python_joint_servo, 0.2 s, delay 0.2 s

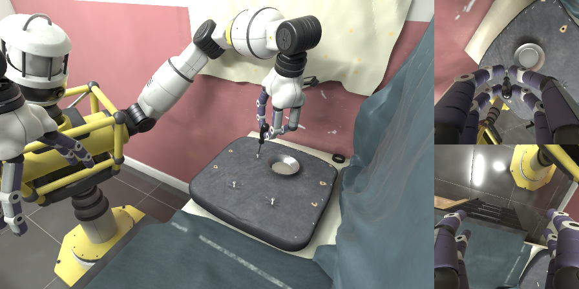R joints 126 20 -65 101 125 -115 -30, 479 -83 218, 0 0 -100, -58 81 0, 202, tips 29 -117 235, 29 116 235, -29 116 235, -29 -116 235. L joints 161 36 -147 71 -50 111 -15, 673 602 224, -20 15 -97, 86 -44 -25, 11, tips 29 19 235, 29 -18 235, -29 -22 235, -29 24 235. Torso joints 222. Camera 1106 -32 672, -62 53 -58, 65 76 0
right.servo_j([2.202, 0.354, -1.132, 1.770, 2.190, -2.010, -0.529])
right.gripper.move(0.202)
right.move_thumb(0.029, -0.117, 0.235)
right.move_index(0.029, 0.116, 0.235)
right.move_middle(-0.029, 0.116, 0.235)
right.move_ring(-0.029, -0.116, 0.235)
left.servo_j([2.812, 0.620, -2.559, 1.236, -0.872, 1.939, -0.268])
left.gripper.move(0.011)
left.move_thumb(0.029, 0.019, 0.235)
left.move_index(0.029, -0.018, 0.235)
left.move_middle(-0.029, -0.022, 0.235)
left.move_ring(-0.029, 0.024, 0.235)
torso.move(0.222)

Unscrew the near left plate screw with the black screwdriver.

right.servo_j([2.203, 0.352, -1.132, 1.769, 2.190, -2.011, -0.530])
left.servo_j([2.838, 0.636, -2.567, 1.275, -0.871, 1.965, 0.522])
left.gripper.move(0.012)
left.move_thumb(0.029, 0.019, 0.234)
left.move_middle(-0.029, 0.026, 0.209)
left.move_ring(-0.029, -0.026, 0.209)
